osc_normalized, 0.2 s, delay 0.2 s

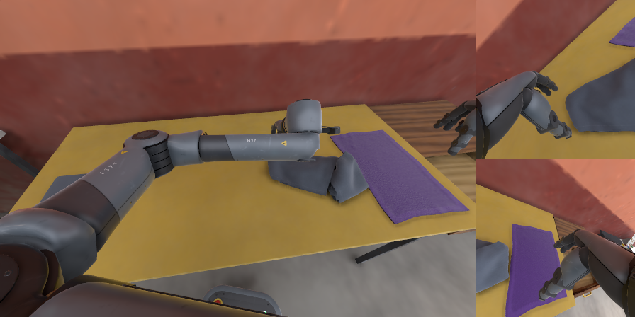R 560 -488 481, 0 -1 -100, 95 -32 0, 93, tips 16 -8 123, 29 101 125, 6 102 125, -18 102 121. L 584 -85 360, 0 0 -100, -99 -17 0, 83, tips 17 3 124, 28 -96 125, 6 -97 125, -17 -97 121. Base. Head 9 49. Camera 128 11 793, 65 10 -75, 15 -99 0

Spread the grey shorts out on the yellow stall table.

[0.000, 0.000, 0.000, 0.000, 0.000, 0.000, -0.93, 0.000, 0.000, 0.000, 0.000, 0.000, 0.000, 0.000, 0.000, 0.000, 0.000, 0.000, 0.000, -0.001, 0.008, -0.190, 0.001, 0.002, 0.153, -0.39, 0.000, -0.087, 0.009, -0.001, 0.046, 0.009, 0.000, 0.015, 0.000, 0.001, 0.013, 0.000, 0.000, 0.000, 0.000, 0.000, 0.000]
